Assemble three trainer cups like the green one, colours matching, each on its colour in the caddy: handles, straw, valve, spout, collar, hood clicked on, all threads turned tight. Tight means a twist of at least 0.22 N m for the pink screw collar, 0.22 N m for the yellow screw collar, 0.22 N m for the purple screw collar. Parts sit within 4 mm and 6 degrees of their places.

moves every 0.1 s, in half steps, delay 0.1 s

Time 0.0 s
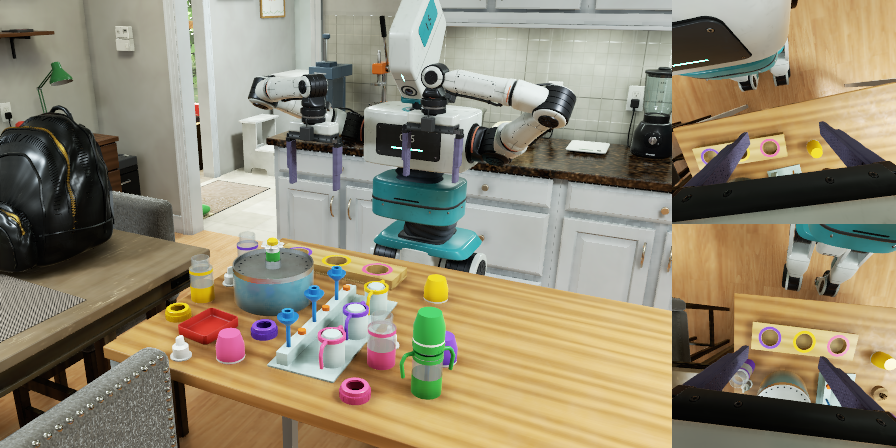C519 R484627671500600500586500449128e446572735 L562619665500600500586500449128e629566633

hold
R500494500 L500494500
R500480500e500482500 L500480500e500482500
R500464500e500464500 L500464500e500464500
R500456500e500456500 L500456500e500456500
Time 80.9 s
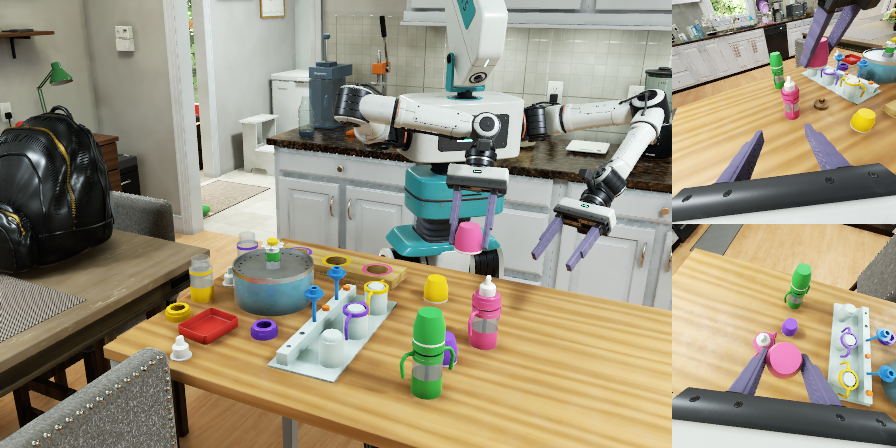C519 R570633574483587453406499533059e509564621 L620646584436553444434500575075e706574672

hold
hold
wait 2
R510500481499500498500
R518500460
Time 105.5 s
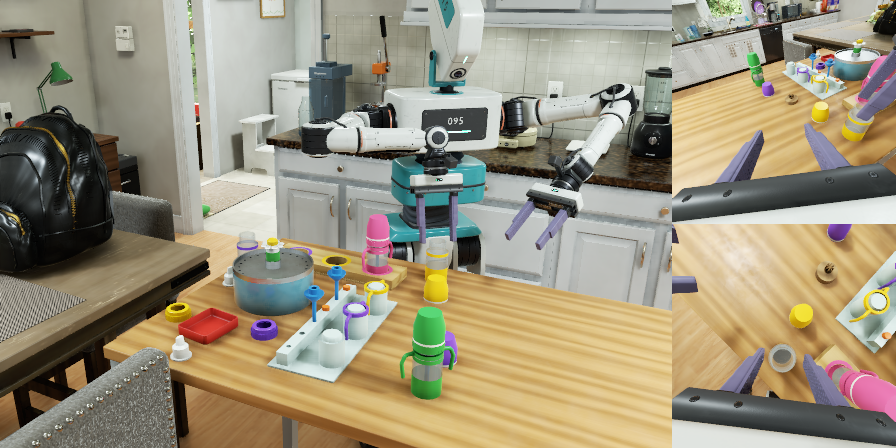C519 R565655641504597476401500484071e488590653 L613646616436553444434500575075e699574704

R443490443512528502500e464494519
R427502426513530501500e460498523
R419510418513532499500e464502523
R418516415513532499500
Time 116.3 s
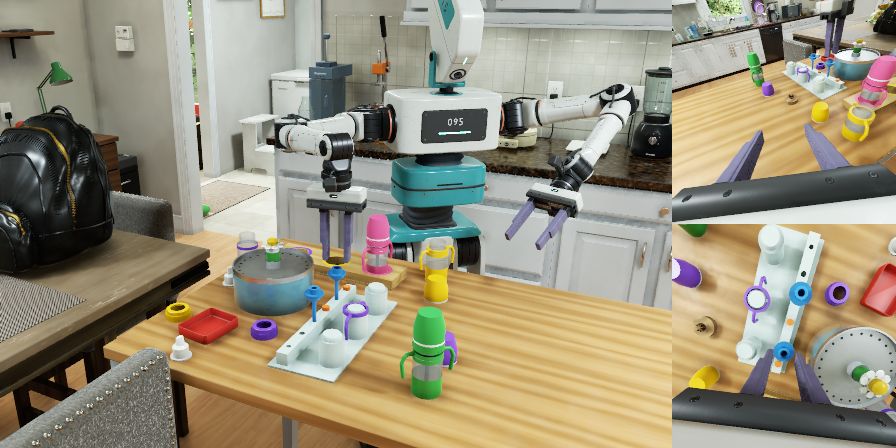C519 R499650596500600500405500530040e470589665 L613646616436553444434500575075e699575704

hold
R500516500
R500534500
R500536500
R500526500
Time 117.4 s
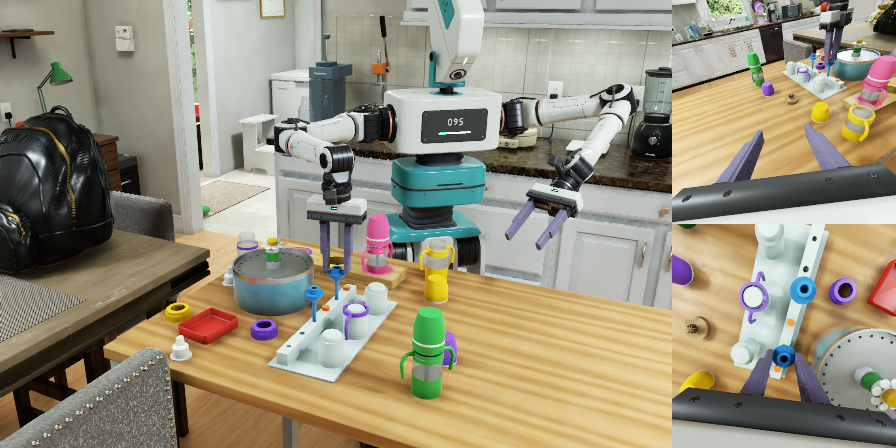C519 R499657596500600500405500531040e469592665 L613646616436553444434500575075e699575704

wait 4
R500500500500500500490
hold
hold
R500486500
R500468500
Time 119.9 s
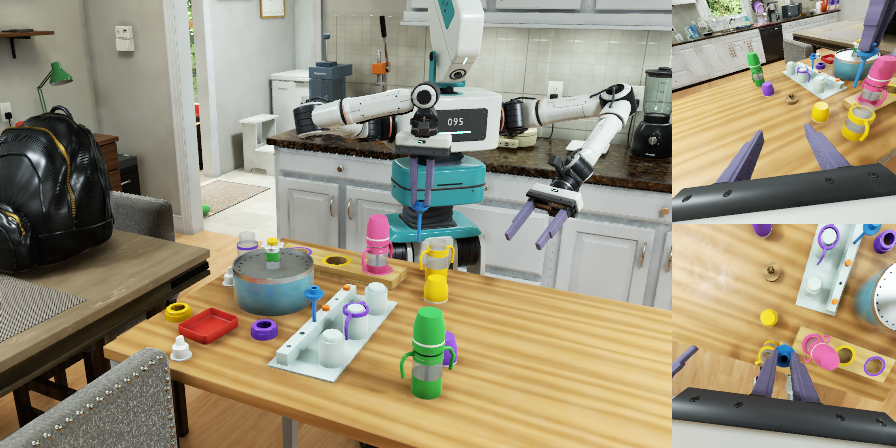C519 R556627636499600500405499530023e488576655 L613646616436553444434500575075e699574704

R550500532
R529502518
R512502508
R503502503
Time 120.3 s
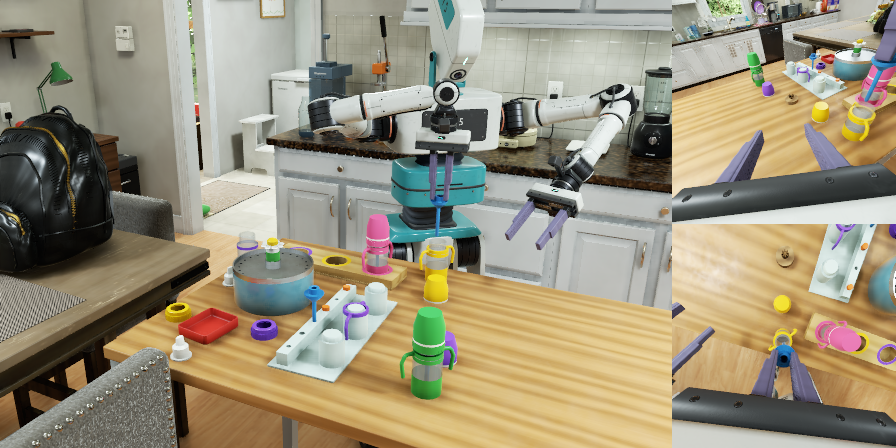C519 R566627642500600500405500531023e493575653 L613646616436553444434500575075e699575704

hold
hold
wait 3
R499522498
R501544497
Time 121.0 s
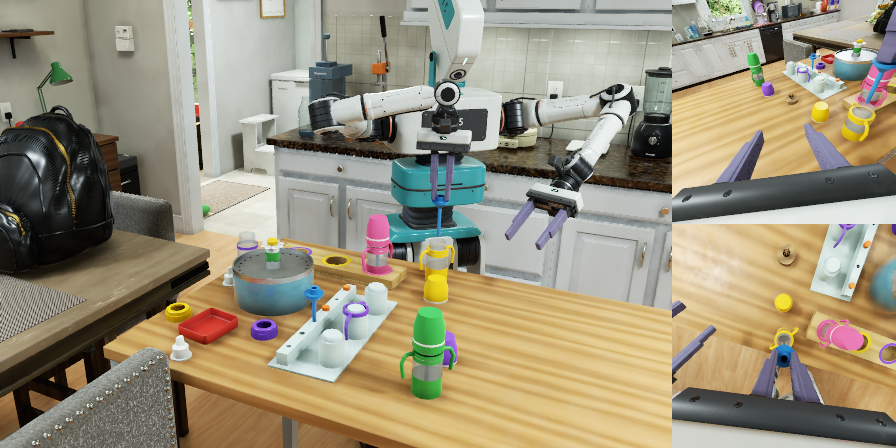C519 R566627642500600500405500531023e493576653 L613646616436553444434500575075e699575704

R501562497
R499572498
R500572500
R500564500
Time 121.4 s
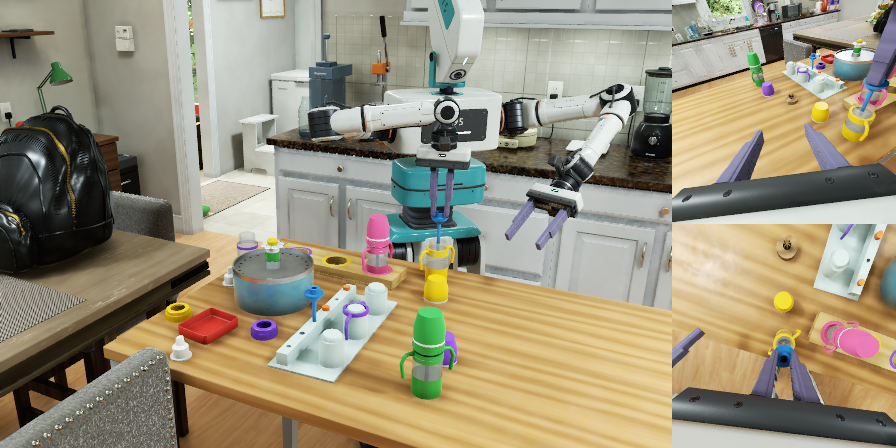C519 R566642642500600500405500530023e492583652 L613646616436553444434500575075e699575704

R500548500
R498536501
R500528500
R500522500
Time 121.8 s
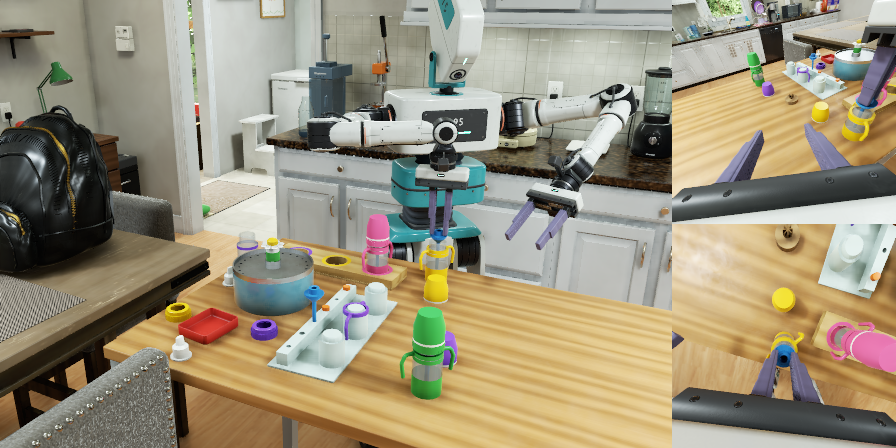C519 R566652642500600500405500531023e492588651 L613646616436553444434500575075e699575704

R500512500
hold
hold
R500502500500500500515
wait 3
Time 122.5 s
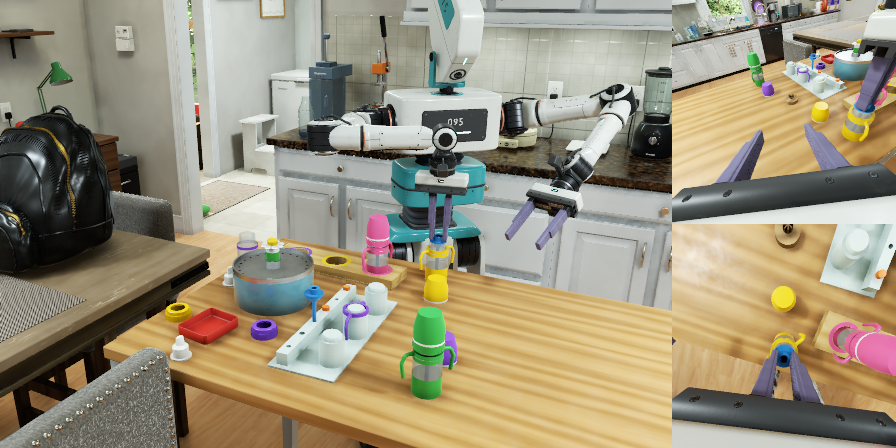C519 R566654642500600500405500531023e491588651 L613646616436553444434500575075e699575704

hold
R500500500
hold
hold
R499486498500500500493
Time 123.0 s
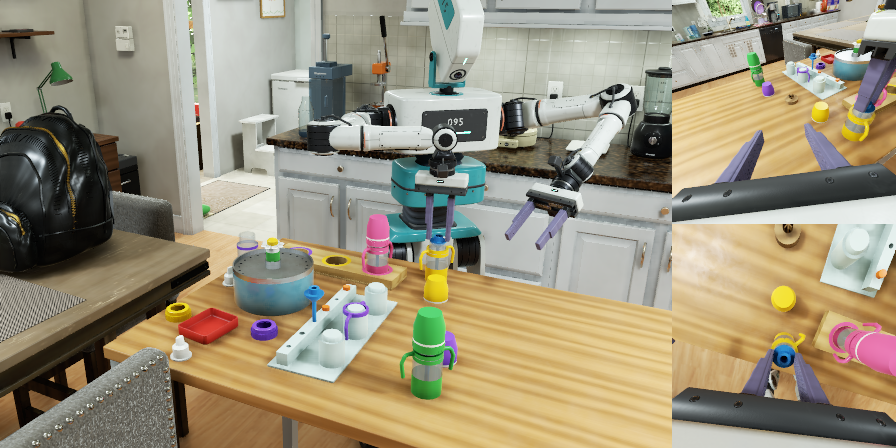C519 R566654642500600500405500530038e491588651 L613646616436553444434500575075e699575704

R494474496
R472474485
R445478471
R417486456
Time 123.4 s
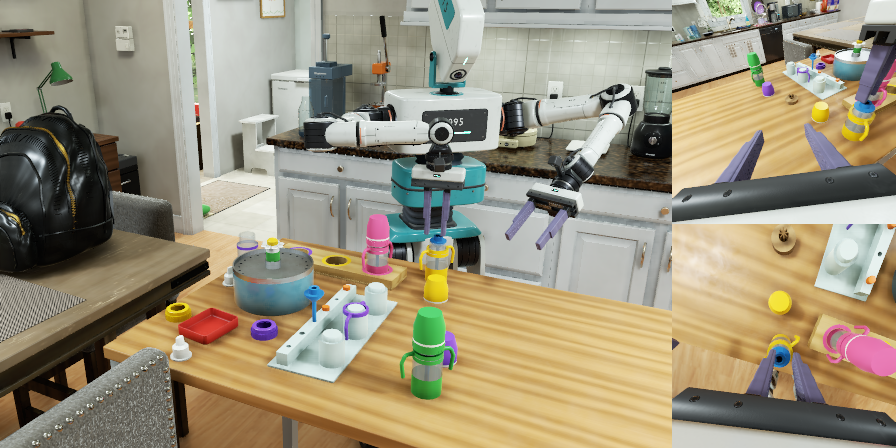C519 R562649639500600500405500530031e489587652 L613646616436553444434500575075e699575704

R399496448
R392504447e429502548
R391510445
R393518444
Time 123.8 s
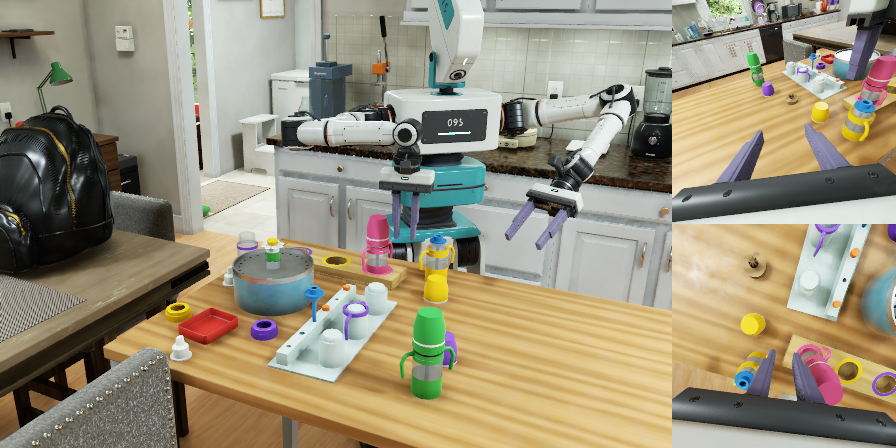C519 R536649626501600500405500530031e471588664 L613646616436553444434500575075e699575704

R393526444
R397534447
R404544448
R421554459
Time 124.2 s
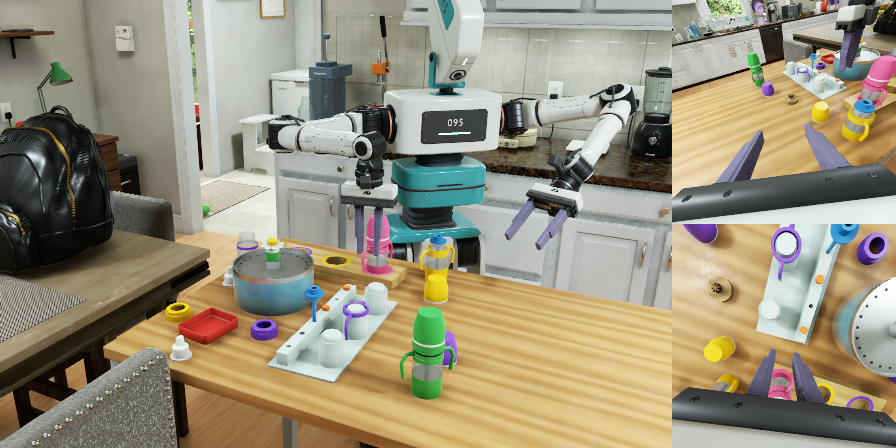C519 R514657615501600501405500531031e464592671 L613646616436553444434500575075e699575704

R442558468
R467548483
R486532493
R497516499
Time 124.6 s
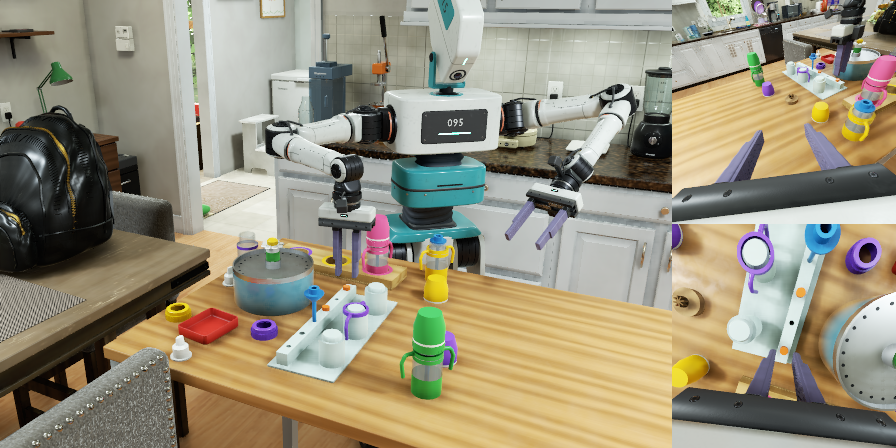C519 R505667610500600501405500530031e463595672 L613646616436553444434500575075e699575704

hold
hold
hold
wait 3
R501516497e502496499
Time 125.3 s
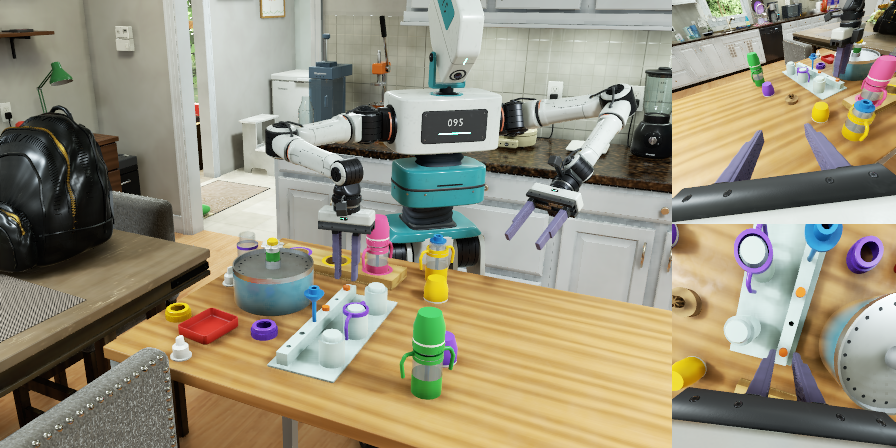C519 R505668610500600500405500530031e463595672 L613646616436553444434500575075e699575704

R502532495
R501534497
R500526500
R502512499
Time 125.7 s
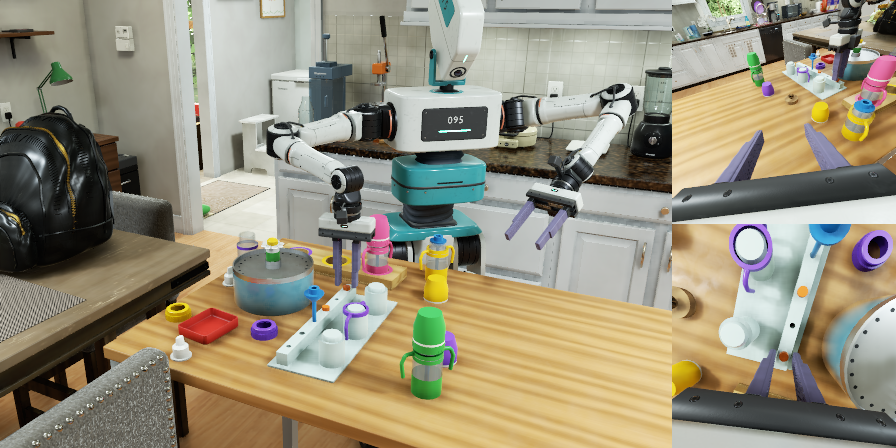C519 R505673610500600500405500530031e464596671 L613646616436553444434500575075e699574704

hold
hold
R500500500499500498479
hold
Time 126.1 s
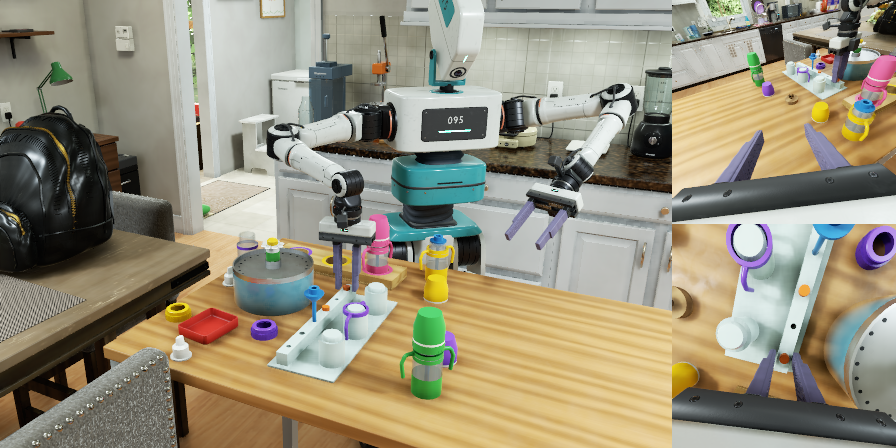C519 R505675610500600500405500530031e464596671 L613646616436553444434500575075e699574704

hold
hold
hold
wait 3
R500486500501500502500
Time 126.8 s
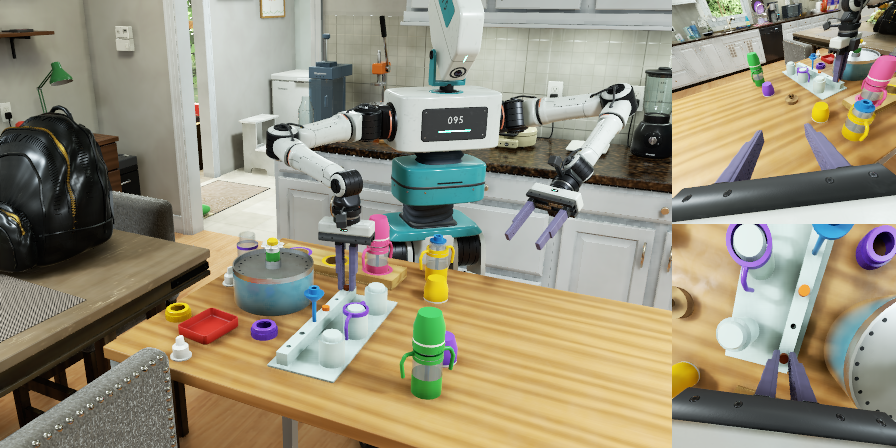C519 R505675610501600500405501531017e463596671 L613646616436553444434500575075e699574704

R503470501
R519458510
R539450521
R564446535
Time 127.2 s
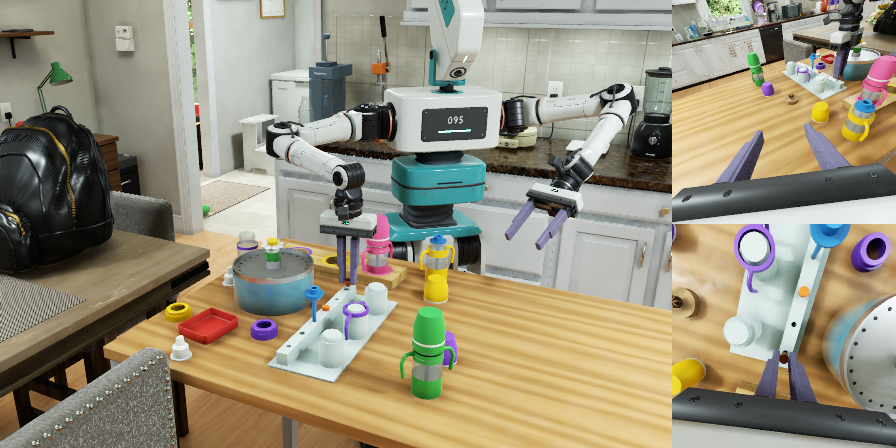C519 R508667611500600500405500531017e464594671 L613646616436553444434500575075e699574704

R585446545
R596450550
R599454553e531478470
R600458555
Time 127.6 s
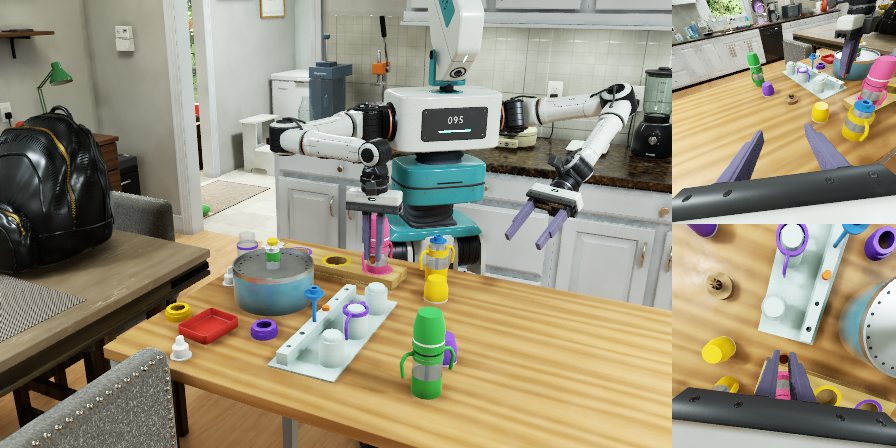C519 R527656621500600500405500531017e469590666 L613646616436553444434500575075e699574704

R602460554
R602466554
R602472554
R593480549
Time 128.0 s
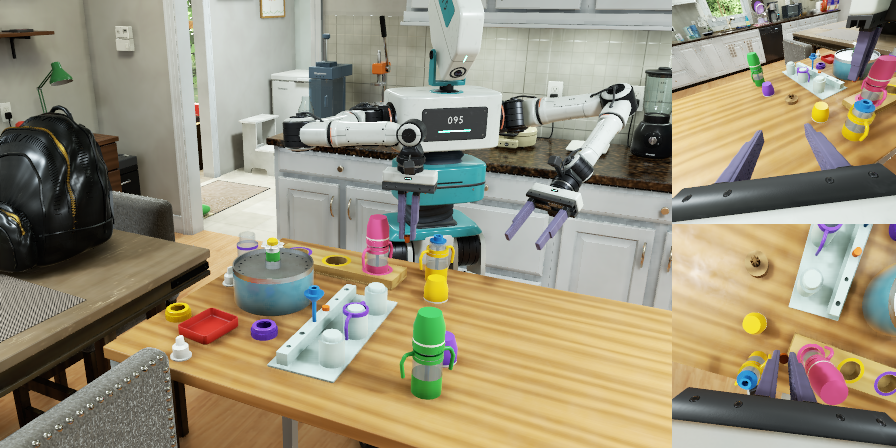C519 R550648633499600500405500531017e481587657 L613646616436553444434500575075e699574704

R579488541500500500500e559484470
R555496529e544488480
R533502517e528494489
R514502507
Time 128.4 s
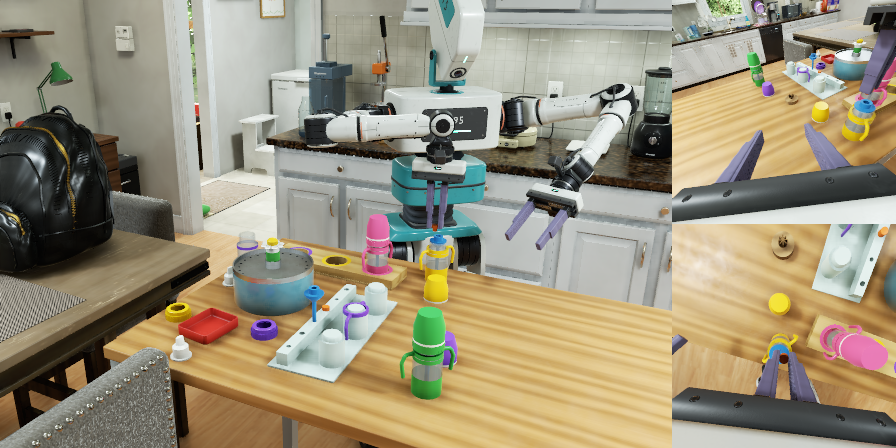C519 R565645641499600500405499530017e492584651 L613646616436553444434500575075e699574704

hold
hold
hold
hold
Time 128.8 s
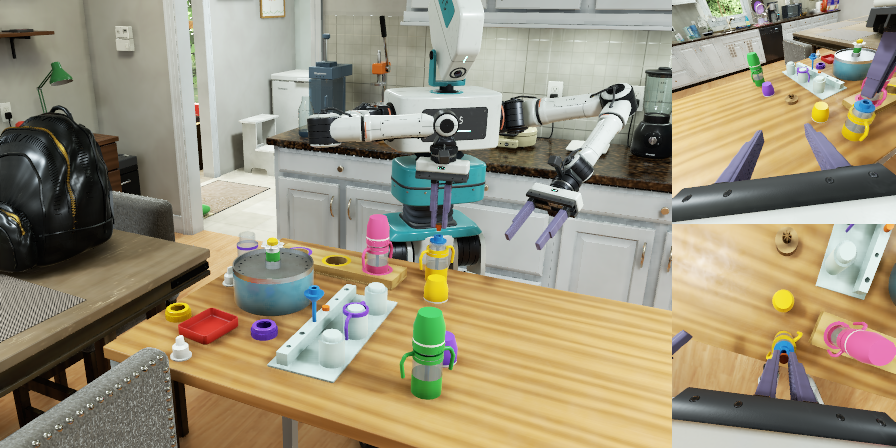C519 R566646642499600500405500530017e492584651 L613646616436553444434500575075e699574704

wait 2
R501514497
R501526497501500497500
R499528498
R498522501
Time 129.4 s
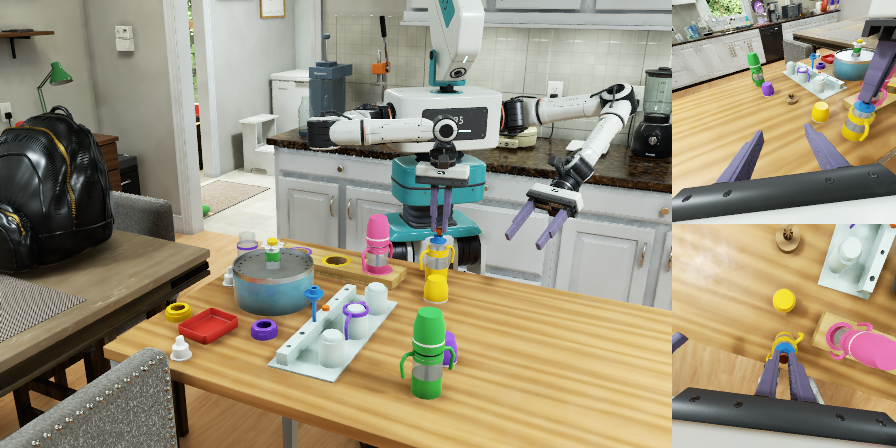C519 R566650641501600500405500531017e491586651 L613646616436553444434500575075e699574704

R500514500
hold
R500502500
hold
R500502500498500501515
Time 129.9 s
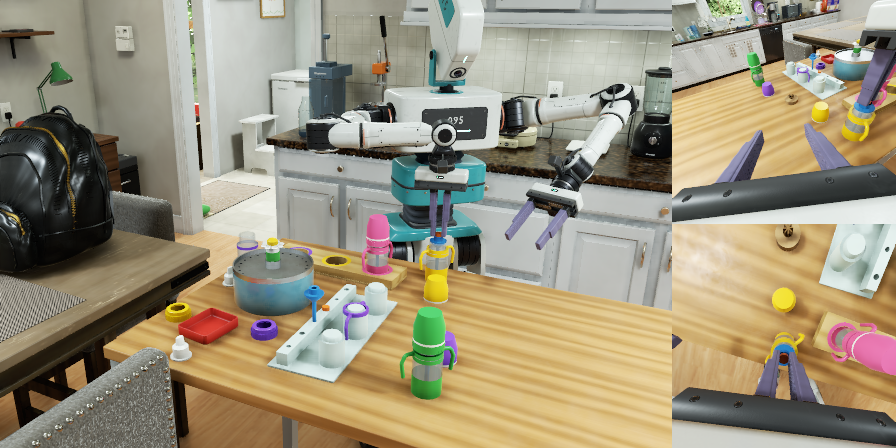C519 R566651641501600500405501530017e491587652 L613646616436553444434500575075e699574704

hold
hold
hold
hold
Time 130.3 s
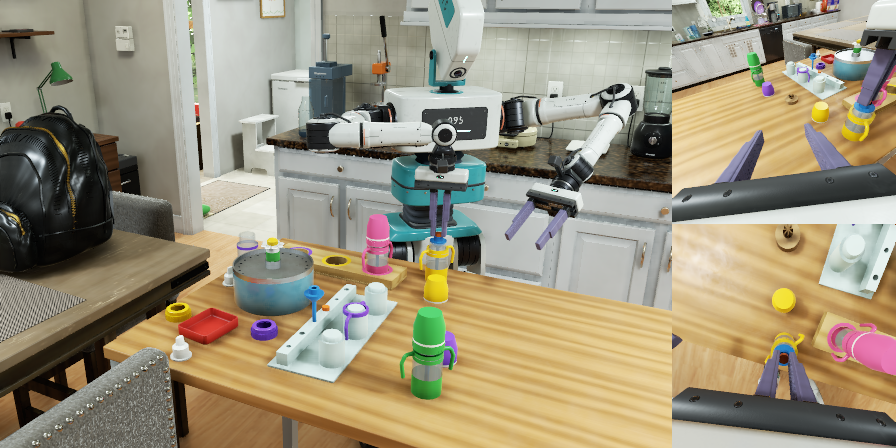C519 R566651641500600500405500530025e491587651 L613646616436553444434500575075e699574704

hold
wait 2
R499482498500498500519
R493462499499494503500
R471440499494484502500
